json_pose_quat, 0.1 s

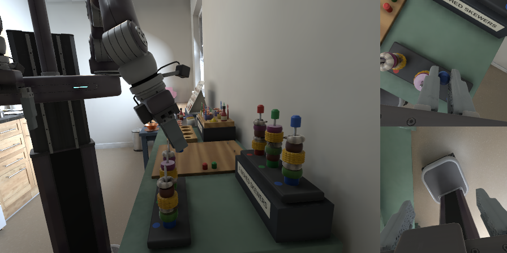R 310 -115 230, 0 0 -100, -26 -97 0, 94. L 544 199 179, 7 40 -92, 98 -20 -1, 17. Base. Camera 921 -23 317, -81 55 -23, 57 82 -4
{"right": {"position": [0.310, -0.115, 0.230], "rotation": [0.000, 0.992, -0.130, 0.000], "gripper": 0.094}, "left": {"position": [0.544, 0.199, 0.179], "rotation": [0.134, -0.760, -0.617, -0.156], "gripper": 0.017}, "base": [0.000, 0.000, 0.000]}

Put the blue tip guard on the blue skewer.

{"left": {"position": [0.566, 0.154, 0.186], "rotation": [0.129, -0.770, -0.603, -0.162], "gripper": 0.000}}
